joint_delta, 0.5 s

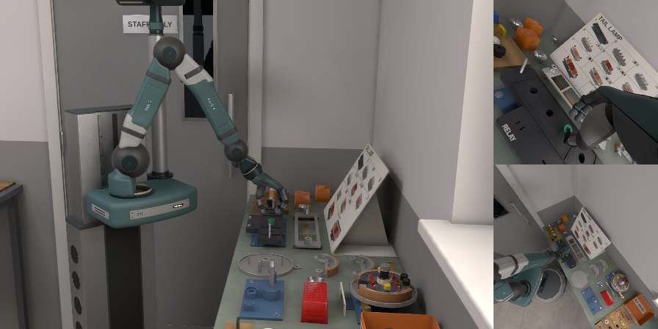R joints -58 15 137 -10 -1, 278 381 64, 1 0 -100, 51 86 1, 30, tips 15 25 124, 24 69 125, 7 70 125. Torso joints 644. Base. Camera 1552 -785 627, -75 62 -23, 64 77 1

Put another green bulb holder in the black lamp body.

R360492467545505501t500499500i500500500m500501500 B500500500
